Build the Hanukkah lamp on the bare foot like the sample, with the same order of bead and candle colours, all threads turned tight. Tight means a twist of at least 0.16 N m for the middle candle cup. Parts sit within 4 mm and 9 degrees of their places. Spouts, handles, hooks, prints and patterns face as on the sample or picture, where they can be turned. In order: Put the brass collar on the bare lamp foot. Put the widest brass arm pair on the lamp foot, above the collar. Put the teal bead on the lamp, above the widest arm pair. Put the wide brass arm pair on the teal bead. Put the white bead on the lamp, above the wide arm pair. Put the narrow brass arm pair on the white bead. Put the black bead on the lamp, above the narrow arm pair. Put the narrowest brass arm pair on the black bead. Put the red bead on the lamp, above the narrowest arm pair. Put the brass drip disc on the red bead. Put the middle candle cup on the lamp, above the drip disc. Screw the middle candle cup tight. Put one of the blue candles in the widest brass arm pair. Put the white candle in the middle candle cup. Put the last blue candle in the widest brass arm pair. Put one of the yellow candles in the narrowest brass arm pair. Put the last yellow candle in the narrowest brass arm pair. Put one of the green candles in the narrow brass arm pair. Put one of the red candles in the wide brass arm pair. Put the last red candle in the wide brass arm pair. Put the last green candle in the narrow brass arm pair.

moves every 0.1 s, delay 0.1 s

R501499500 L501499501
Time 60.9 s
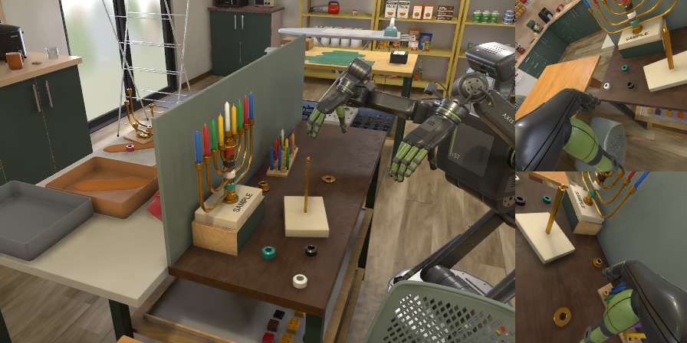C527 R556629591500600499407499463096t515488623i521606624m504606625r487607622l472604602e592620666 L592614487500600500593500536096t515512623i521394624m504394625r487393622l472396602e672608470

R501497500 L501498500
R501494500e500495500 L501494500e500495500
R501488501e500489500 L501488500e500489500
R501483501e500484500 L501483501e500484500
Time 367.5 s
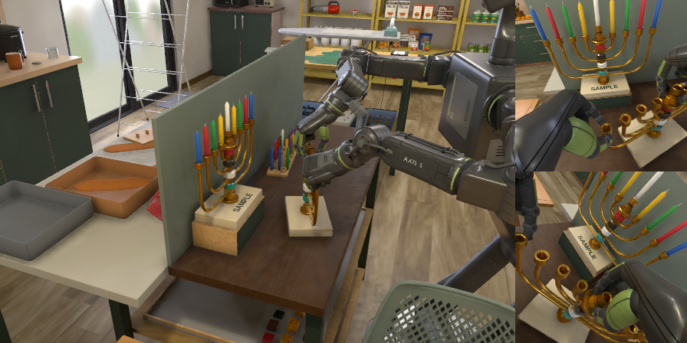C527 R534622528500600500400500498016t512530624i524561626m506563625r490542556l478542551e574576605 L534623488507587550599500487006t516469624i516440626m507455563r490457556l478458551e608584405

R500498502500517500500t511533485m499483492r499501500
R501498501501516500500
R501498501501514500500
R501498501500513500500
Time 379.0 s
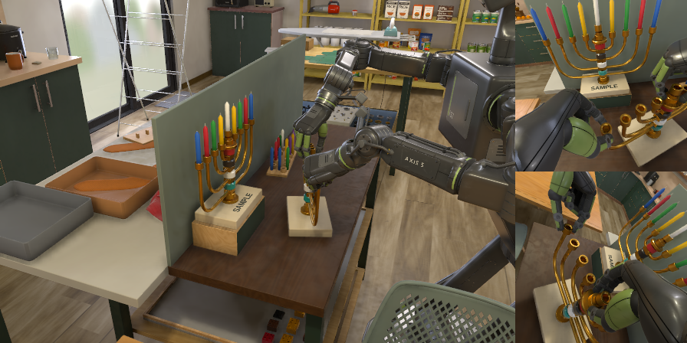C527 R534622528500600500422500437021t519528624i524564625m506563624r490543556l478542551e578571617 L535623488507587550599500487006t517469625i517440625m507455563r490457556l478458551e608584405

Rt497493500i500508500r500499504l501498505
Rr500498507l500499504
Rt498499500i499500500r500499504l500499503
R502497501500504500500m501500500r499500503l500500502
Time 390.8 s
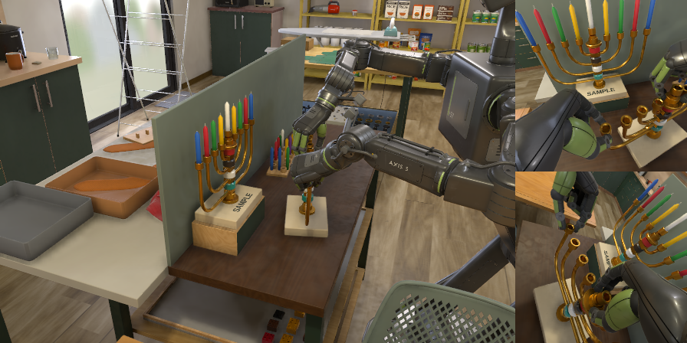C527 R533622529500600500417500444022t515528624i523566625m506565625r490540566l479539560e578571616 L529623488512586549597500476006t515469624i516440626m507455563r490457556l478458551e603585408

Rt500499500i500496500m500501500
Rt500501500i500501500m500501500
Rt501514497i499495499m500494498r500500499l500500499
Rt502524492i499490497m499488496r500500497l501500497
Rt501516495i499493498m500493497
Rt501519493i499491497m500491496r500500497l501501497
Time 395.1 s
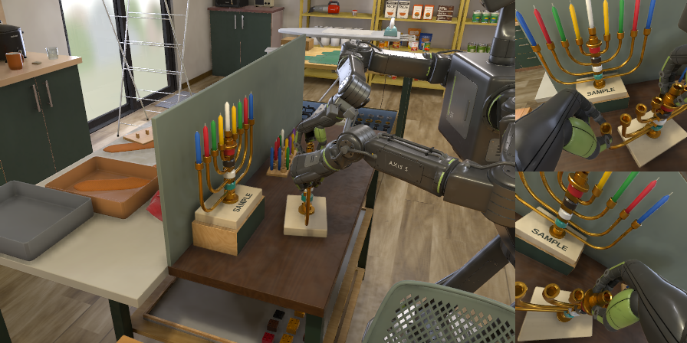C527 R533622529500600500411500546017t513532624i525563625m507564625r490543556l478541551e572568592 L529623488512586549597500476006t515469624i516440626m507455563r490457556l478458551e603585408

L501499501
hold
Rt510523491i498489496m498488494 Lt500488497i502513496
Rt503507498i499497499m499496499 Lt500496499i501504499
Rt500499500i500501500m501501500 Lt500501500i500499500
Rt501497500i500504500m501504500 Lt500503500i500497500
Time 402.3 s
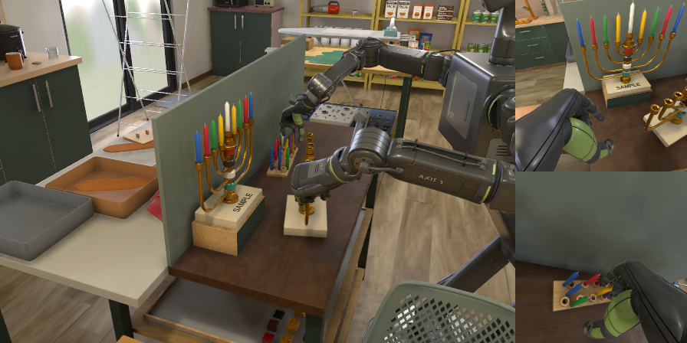C527 R525639606500600500434500575041t515508625i515584626m506544574r490540566l479539560e595575641 L527613456512586549597500476020t515477624i515429626m507457574r490460566l478461560e615582402

R482506502t500510500i500488500
R486508502t500509500i500494500
R490511502t500509500i500494500
R495512501t500503499i500493499
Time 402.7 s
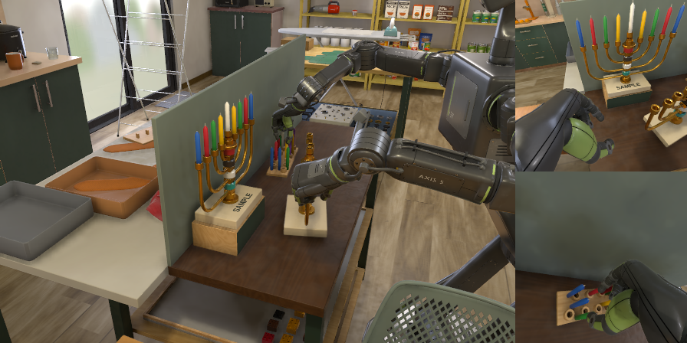C527 R517642606500600500434500575021t515521625i516570626m506544574r490540566l479539560e591577637 L527613456512586549597500476020t515477624i515429626m507457574r490460566l478461560e615582402

R499511501t501513496i502482495m500500497r500501498l500501498
R501508500t500505499i500495499m500500499r500500499l500500499
R501506500t501513497i501491497m500500498r500500498l500500498
Rt499495502i498509503m500500502r500500501l500500501
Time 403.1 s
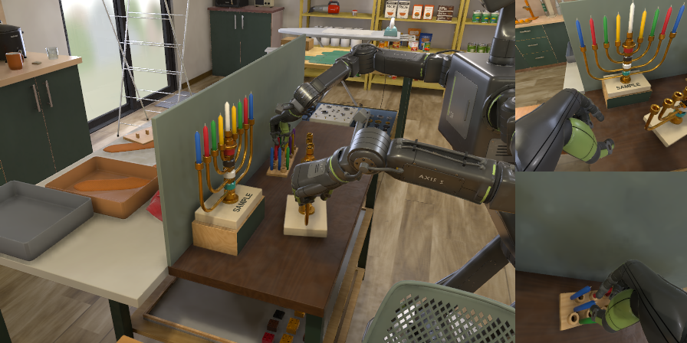C527 R515647606500600500434500575004t516532623i516558623m506544573r490540565l479539558e590579636 L527613456512586549597500476020t515477624i515429626m507457574r490460566l478461560e615582402

R501500501
Ri499509502
hold
R502500501t500506500i500494500
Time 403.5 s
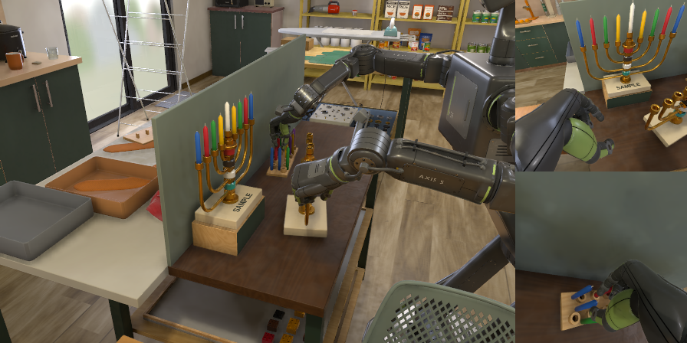C527 R515648606500600500434500575012t515528624i515565625m506544575r490540566l479539559e590579636 L527613456512586549597500476020t515477624i515429626m507457574r490460566l478461560e615582402

R502504501i500495500
R502510501t500506500i500494500
R501512501t500505500i501494500
R501510501t500504500i501494500
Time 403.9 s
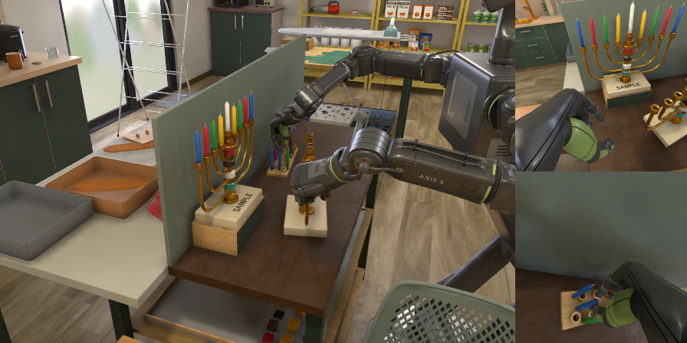C527 R516651606500600500434500575003t515534624i516560626m506544574r490540566l479539559e589581635 L527613456512586549597500476020t515477624i515429626m507457574r490460566l478461560e615582402

Rt500501499i500498499
R502502501t501505498i501495498m500500499r500500499
Rt501510497i501491497m500500497r500500497l500500497
Rt501511497i502490497l501500497
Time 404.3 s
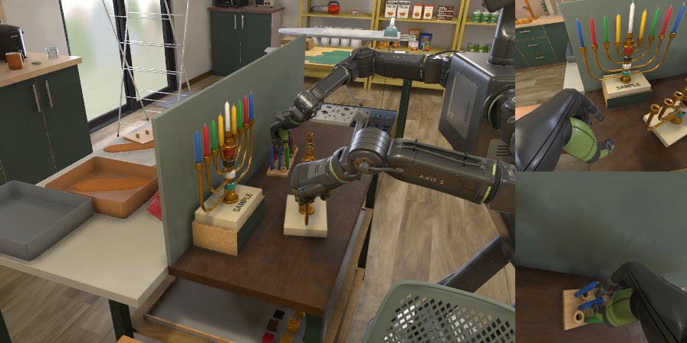C527 R516653606500600500434500575000t515535624i516557625m506544574r490540565l479539559e589582635 L527613456512586549597500476020t515477624i515429626m507457574r490460566l478461560e615582402

Rm500500497r500500497
Ri502490496m500500497r500500497l501501498
R501498501m500500497l500500498
R501490501m500500497r500500497l500500498
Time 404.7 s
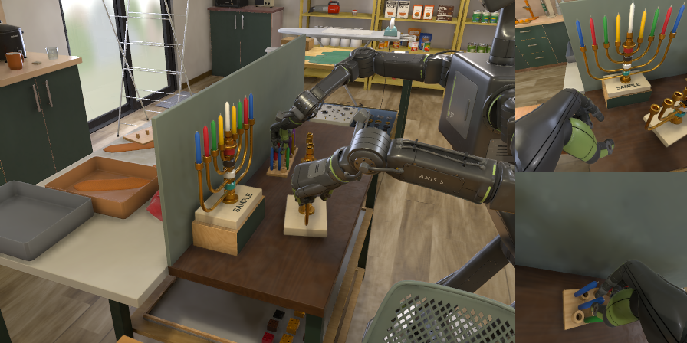C527 R516653606500600500434500575000t515536624i517557625m506544570r490540561l479540555e589582635 L527613456512586549597500476020t515477624i515429626m507457574r490460566l478461560e615582402

R501481500m500500497l500500498
R504471495500498500500m500500497r500501497l500501498
R507465489500495500500
R511461482500492500500m500500497r500501498l500501498
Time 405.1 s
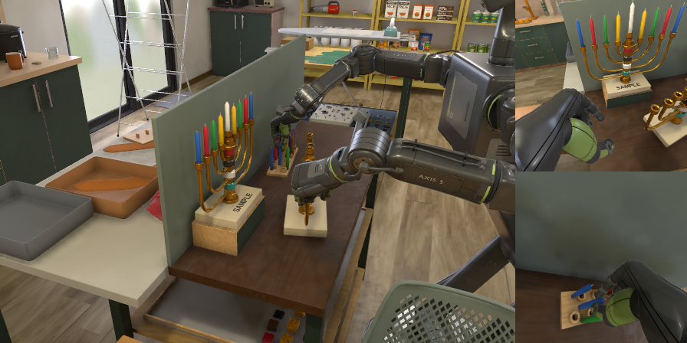C527 R516646606500600500433500574000t515536624i517557625m506544567r490540559l479540553e590579636 L527613456512586549597500476020t515477624i515429626m507457574r490460566l478461560e615582402

R514460476500490500500e503478502
R516459473500488500500
R517460472500487499500t502511497i501490497m500501498r499501499l500501499
R517461471500487499500
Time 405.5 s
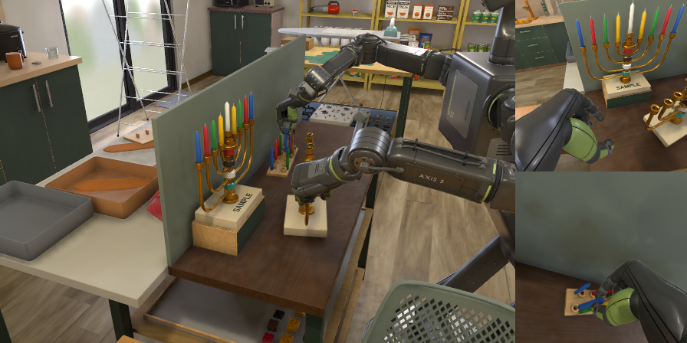C527 R521629596499600500423499564000t515536624i517557625m506544564r490541557l478541551e592570637 L527613456512586549597500476020t515477624i515429626m507457574r490460566l478461560e615581402

R516461471500488499500
R516461471500488499500
R517461470500488500500
R518463470501488500500
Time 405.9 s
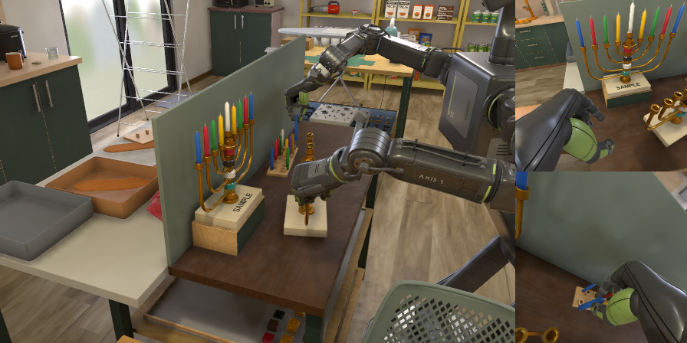C527 R528612583500600501413500549000t515537624i516557626m506545562r490542556l478542551e592562636 L527613456512586549597500476020t515477624i515429626m507457574r490460566l478461560e615582402

R518467470500488499500
R515479475500491499500
R511492482500495500500
R507499491
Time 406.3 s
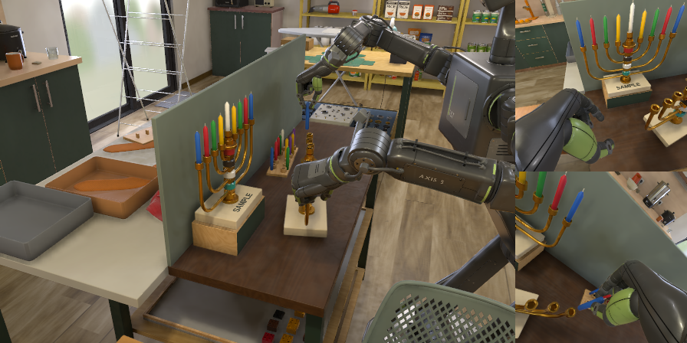C527 R535599570501600502406500534000t515537624i516557626m506545562r490542556l478542551e590555631 L527613456512586549597500476020t515477624i515429626m507457574r490460566l478461560e615582402

hold
hold
hold
R501499501
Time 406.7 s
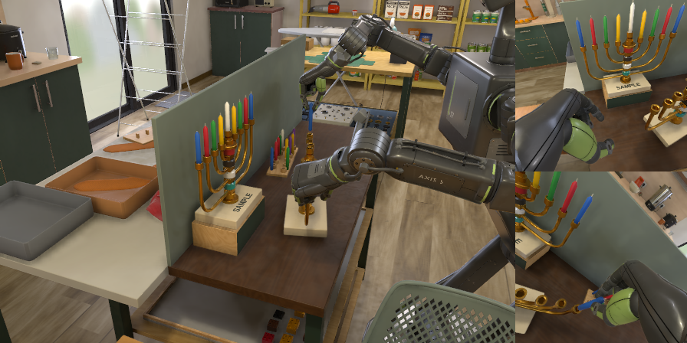C527 R537599567500600502405500532000t515537624i516557626m506545562r490542556l478542551e590554630 L527613456512586549597500476020t515477624i515429626m507457574r490460566l478461560e615582402

R501500501
R502504501500500501500
R503508501500500502500
R503508501
